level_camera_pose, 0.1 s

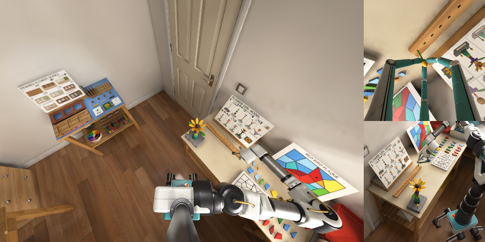R 524 1059 286, 34 88 33, 51 -46 73, 13, tips 0 -13 198, 11 6 199, -12 7 199. Base. Camera 1154, -1 87 49, 100 1 0
R631765321534588533551454573013t500500500i500500500m500500500 B500500500

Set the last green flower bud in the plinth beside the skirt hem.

R626759322533589533550454574000t500509497i486492494m514493494
